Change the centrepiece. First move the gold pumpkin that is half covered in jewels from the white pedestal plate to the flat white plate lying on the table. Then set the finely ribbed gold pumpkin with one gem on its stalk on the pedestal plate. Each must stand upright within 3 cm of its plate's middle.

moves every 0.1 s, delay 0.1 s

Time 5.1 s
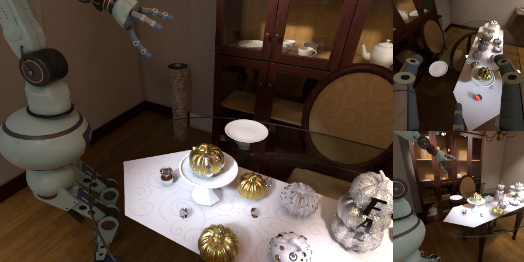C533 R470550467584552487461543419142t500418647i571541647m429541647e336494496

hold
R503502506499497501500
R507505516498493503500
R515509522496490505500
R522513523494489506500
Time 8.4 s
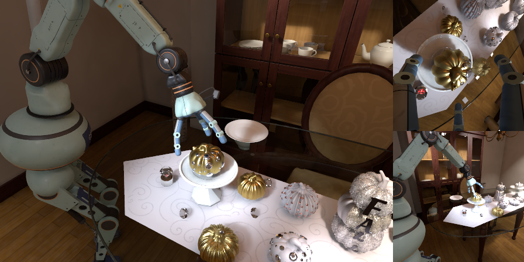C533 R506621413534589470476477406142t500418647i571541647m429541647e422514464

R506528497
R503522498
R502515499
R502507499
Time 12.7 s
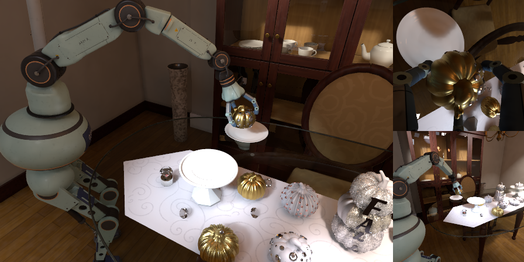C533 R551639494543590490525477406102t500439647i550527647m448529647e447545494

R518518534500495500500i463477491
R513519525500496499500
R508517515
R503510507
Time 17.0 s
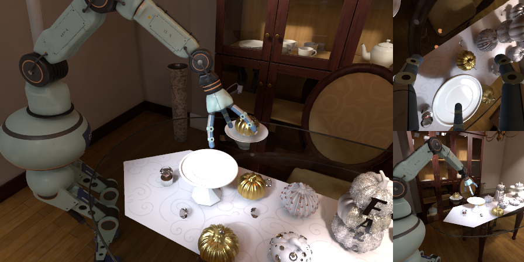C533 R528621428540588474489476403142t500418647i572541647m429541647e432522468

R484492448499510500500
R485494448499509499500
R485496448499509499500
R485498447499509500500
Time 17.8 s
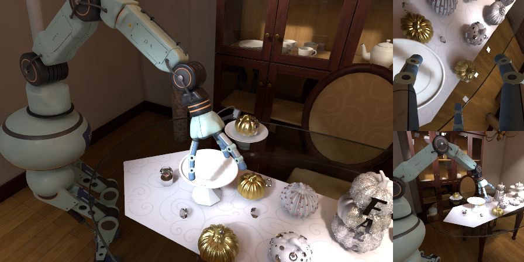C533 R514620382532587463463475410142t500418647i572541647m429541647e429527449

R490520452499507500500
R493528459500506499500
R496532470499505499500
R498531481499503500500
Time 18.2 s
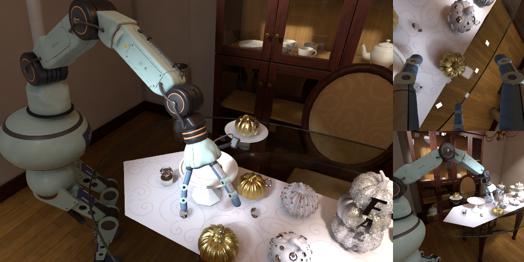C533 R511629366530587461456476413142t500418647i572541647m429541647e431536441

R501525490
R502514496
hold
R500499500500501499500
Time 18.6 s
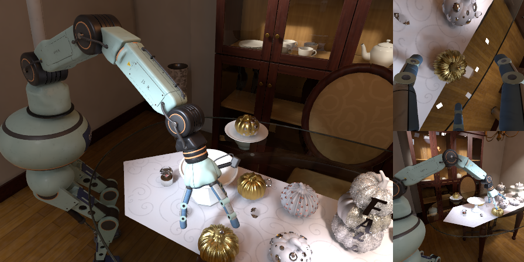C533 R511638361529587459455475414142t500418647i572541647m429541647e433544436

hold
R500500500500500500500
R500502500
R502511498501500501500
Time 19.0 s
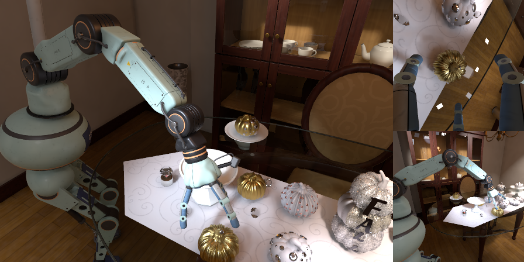C533 R511638361529587459454475415142t500418647i572541647m429541647e433544436

R505522495503500503500
R508533492505500504500
R508537491506500504500
R506535492504500503500
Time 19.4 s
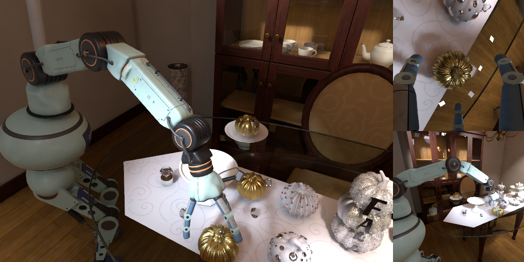C533 R513651359524591465455479413142t500418647i572541647m429541647e436560431

R505530494502500501500
R504523496
R502517497
R501508498
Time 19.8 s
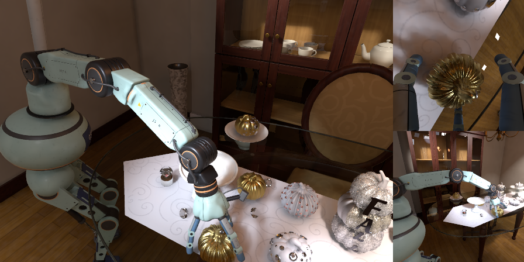C533 R515662357523592467455480413142t500418647i572541647m429541647e437573429

hold
hold
hold
Rt500512500i489494500m510494500
hold
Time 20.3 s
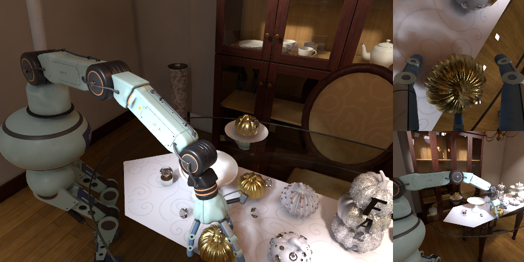C533 R515662356523592467455480413142t500420647i570539647m431540647e437574428

Rt500510499i490495499m509495499
Rt500507499i491496499m508496499
Rt500506500i490495500m509495500
Rt500506500i489494500m510494500
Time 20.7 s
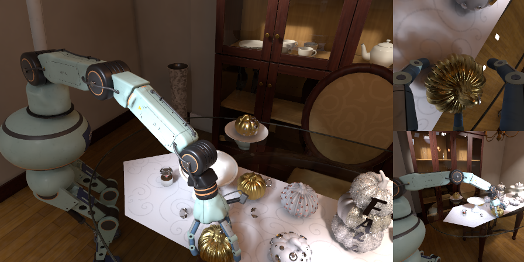C533 R515662356523592467455480413115t500433647i556532646m443533647e437574429

Rt500506500i489494500m510494500
Rt500507500i490494500m498501500
Rt500501501i493496501m506497501
Rt500512501i480488499m522488499
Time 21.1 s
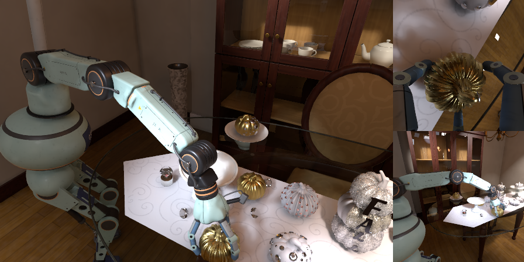C533 R515662356523591467455480413106t500437647i549530647m446531647e437574429

Rt500524500i467480494m538479494
Rt500529498i463478491m540478491
Rm538479492
hold
R500496500
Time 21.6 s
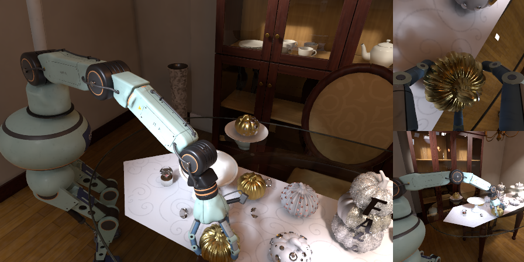C533 R515662357523592467455480413102t500437647i549528647m449529647e437574428

R500490500
R500482500
R500474500
R500464500500499500500
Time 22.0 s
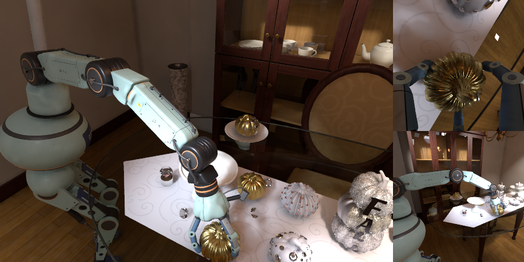C533 R515658356523591467455480413103t500437647i549528647m449529647e437571429

R500457500500498500500
R500452502500497500500
R499450503500496501500
R498455512500495501500m536478492
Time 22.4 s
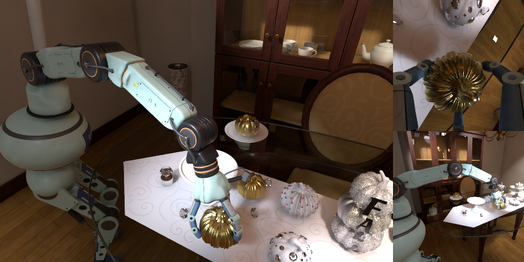C533 R515638357525591468459480411103t500437647i549528647m449529647e435556431

R497464527501495500500
R496472540501495500500
R494481546500495500500
R494488549500495500500
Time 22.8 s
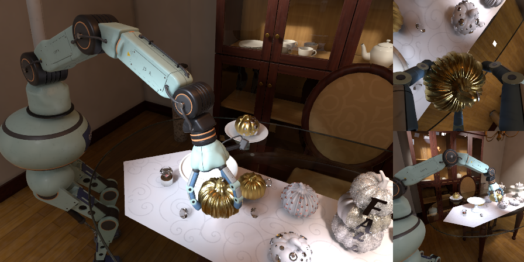C533 R514624370527591470466480408103t500437647i549528647m449529647e431537441

R494492549500495501500
R494495549501495501500
R494497551501495500500
R494499547500496500500
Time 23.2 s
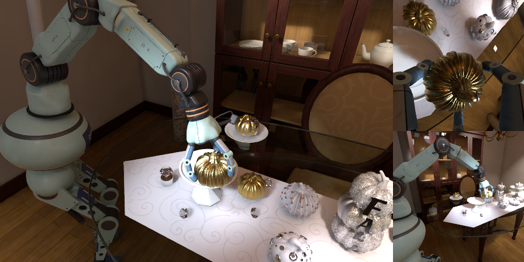C533 R512621391529591472473480406103t500437647i549528647m449529647e428523453

R495502543500496501500
R496505536
R497507527501499500500
R498506516501499500500
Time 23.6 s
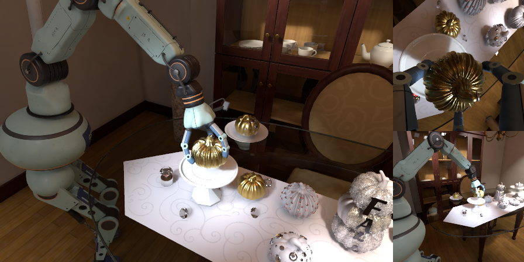C533 R510623409530591473477479405103t500437647i549528647m449529647e426518461

R499502507
hold
Rm536477492
hold
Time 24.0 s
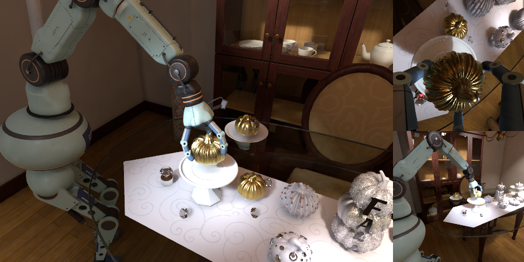C533 R510624412530592474478480405103t500437647i549528647m449529647e426518462

R500504500
R500512500
R500518500
R500518501
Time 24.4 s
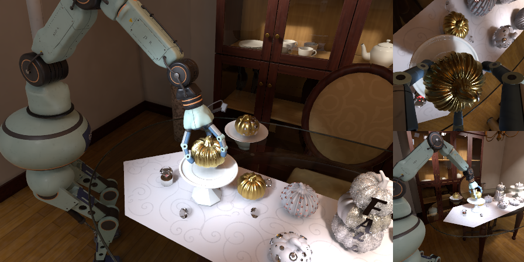C533 R510628412530592474478480405103t500437647i549528647m449528647e428520461

R500515501
R500511501
R500507500
R500502500
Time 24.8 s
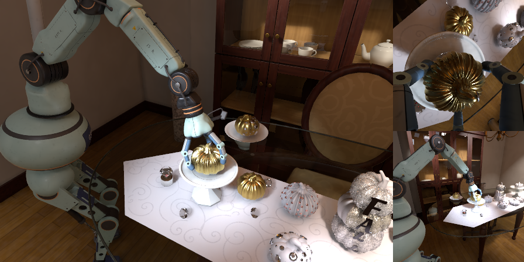C533 R510633412530592474478480405103t500437647i549528647m449528647e430523460

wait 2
Rt500521501i472483495m528482496
R499500500t500507501i490494500m510494500
R499499500t500499500i501501500m499501500
R500498500t500497500i503502500m497502500
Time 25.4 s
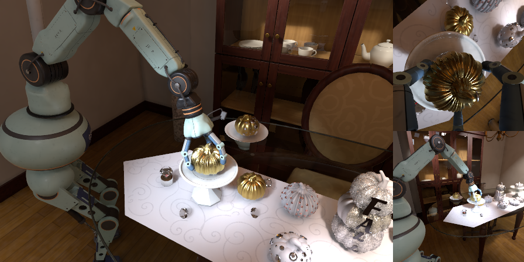C533 R510633412530592474478480405104t500436647i549528647m448528647e430523460

R499494501t500496499i504503500m496502500
R499488502t500488500i516509500m486509500
R497481503t500488499i514508499m486509499
R496474503t500493500i510506499m492506499
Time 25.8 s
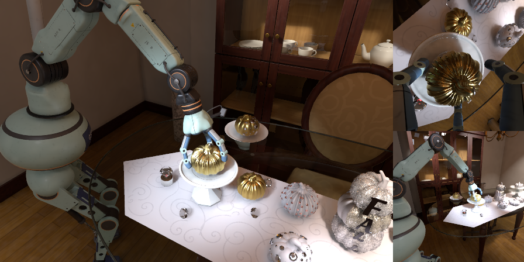C533 R509628413530592474478480405131t500424647i562536647m436536647e427520461

R494465504
R493459505t500502500
R493457506t500502500m501500500
R494459506
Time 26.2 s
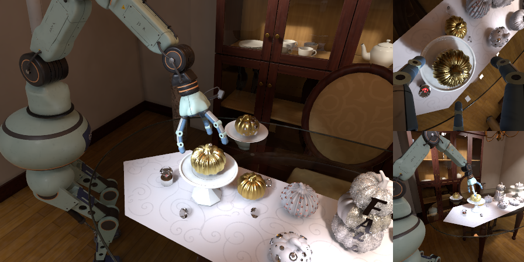C533 R506612415530592474478480405135t500424646i565537646m435538646e419511465

R495468504
R497476503
R498487502
R499496501
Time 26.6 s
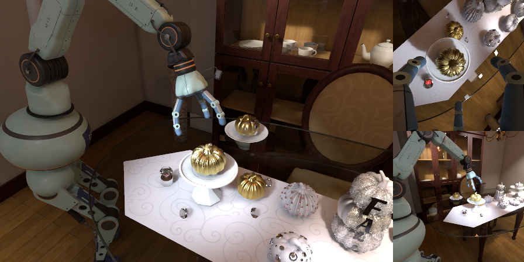C533 R504601416530592474478480405134t500425646i565537646m435538647e414507468

hold
hold
hold
hold
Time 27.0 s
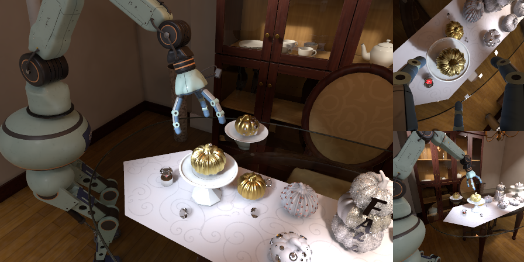C533 R504601416530592474478480405134t500425646i565537646m435538647e414507468

hold
hold
hold
hold
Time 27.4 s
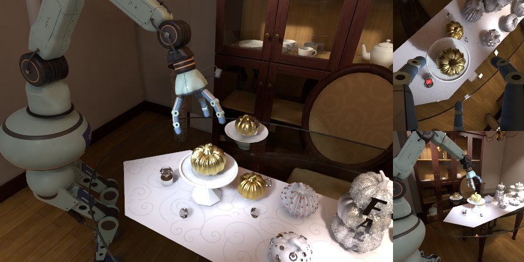C533 R504601416530592474478480405134t500425646i565537646m435538647e414507468

done
